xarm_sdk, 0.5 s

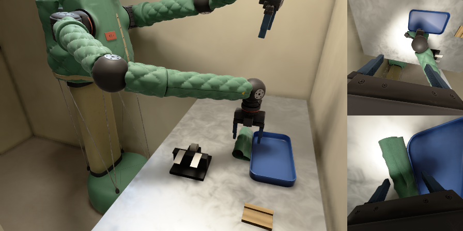R 940 -201 43, 0 0 -100, 100 7 0, 85. L 948 -143 453, -18 8 -98, -1 -100 -8, 110. Base. Camera 1059 -1034 579, -42 78 -47, 89 46 -4
right.set_servo_cartesian([940.2, -201.1, 42.9, -180.0, 0.2, 93.8])
right.set_gripper_position(653)
left.set_servo_cartesian([947.6, -142.9, 452.7, -175.4, 10.4, 0.4])
left.set_gripper_position(850)
base.move(0.0, 0.0, 0.0)

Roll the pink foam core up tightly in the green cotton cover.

right.set_servo_cartesian([952.2, -200.3, 37.6, -180.1, 0.2, 93.8])
left.set_servo_cartesian([947.6, -143.2, 452.8, -175.4, 10.4, 0.4])
